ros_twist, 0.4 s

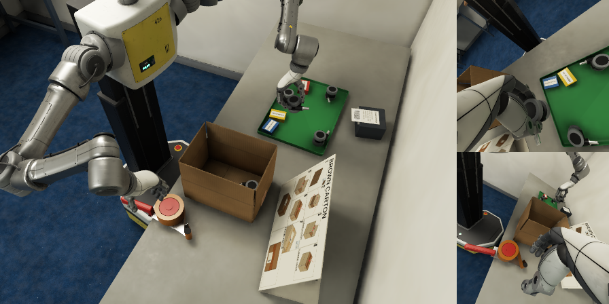R 462 -423 1083, -2 -17 -98, 11 98 -18, 60, tips 12 13 134, 25 89 135, 6 89 136, -11 89 131. L 588 255 1002, 49 4 -87, 76 47 45, 35, tips 15 -26 134, 25 -76 135, 7 -77 135, -11 -72 131. Base. Camera 964 -682 1992, -36 48 -80, 81 59 -1

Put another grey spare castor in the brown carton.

right_twist: {linear: {x: 0.000, y: -0.001, z: 0.000}, angular: {x: 0.00, y: 0.00, z: 0.00}}
right_gripper: {position: 0.060}
right_thumb: {thumb_x: 0.000, thumb_y: 0.000, thumb_z: 0.000}
right_index: {index_x: 0.000, index_y: 0.000, index_z: 0.000}
right_middle: {middle_x: 0.000, middle_y: 0.000, middle_z: 0.000}
right_ring: {ring_x: 0.000, ring_y: 0.000, ring_z: 0.000}
left_twist: {linear: {x: 0.026, y: -0.258, z: 0.107}, angular: {x: 0.00, y: 0.00, z: -0.34}}
left_gripper: {position: 0.020}
left_thumb: {thumb_x: 0.000, thumb_y: 0.000, thumb_z: 0.000}
left_index: {index_x: 0.000, index_y: 0.000, index_z: 0.000}
left_middle: {middle_x: 0.000, middle_y: 0.000, middle_z: 0.000}
left_ring: {ring_x: 0.000, ring_y: 0.000, ring_z: 0.000}
cmd_vel: {linear: {x: 0.000, y: 0.000}, angular: {z: 0.000}}
